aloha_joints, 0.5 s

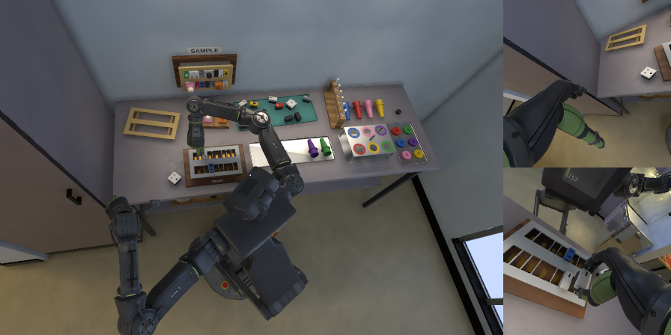R joints 97 18 -84 65 130 -103 -91, 461 -47 127, 0 0 -100, -83 55 0, 39, tips 15 20 124, 23 74 125, 6 74 125, -10 43 56, -22 42 51. L joints 35 117 10 118 117 -84 30, 303 359 305, 0 0 -100, -100 0 0, 96, tips 15 12 123, 21 -106 124, 4 -106 125, -13 -107 122, -28 -104 102. Torso joints 334. Base. Camera -131 301 1377, 26 -35 -90, -63 -77 11
[0.603, 2.034, 0.176, 2.066, 2.038, -1.460, 0.521, 1.00, 0.015, 0.012, 0.123, 0.021, -0.106, 0.124, 0.004, -0.106, 0.125, -0.013, -0.107, 0.122, -0.028, -0.104, 0.102, 1.685, 0.306, -1.458, 1.129, 2.268, -1.800, -1.585, 0.41, 0.015, 0.020, 0.124, 0.023, 0.074, 0.125, 0.006, 0.074, 0.125, -0.010, 0.043, 0.056, -0.022, 0.042, 0.051, 0.334, 0.000, 0.000, 0.000]

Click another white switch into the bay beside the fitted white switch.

[0.603, 2.034, 0.177, 2.067, 2.038, -1.459, 0.521, 1.00, 0.015, 0.012, 0.123, 0.021, -0.106, 0.124, 0.004, -0.106, 0.125, -0.013, -0.107, 0.122, -0.028, -0.104, 0.102, 1.668, 0.277, -1.478, 1.119, 2.250, -1.804, -1.645, 0.25, 0.020, 0.065, 0.105, 0.021, 0.049, 0.118, 0.005, 0.049, 0.115, -0.010, 0.044, 0.055, -0.021, 0.042, 0.050, 0.334, 0.000, 0.000, 0.000]
